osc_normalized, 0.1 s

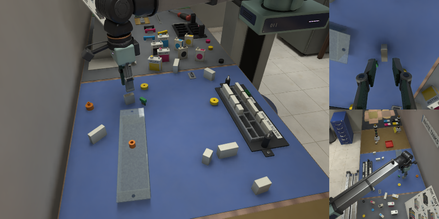R 503 -757 78, 0 1 -100, -96 -28 0, 30. Base. Camera 1093 -734 480, -74 11 -66, 17 98 -2

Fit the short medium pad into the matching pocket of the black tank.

[0.000, 0.000, -0.029, -0.004, 0.005, -0.008, 0.37, 0.000, 0.000, 0.000]
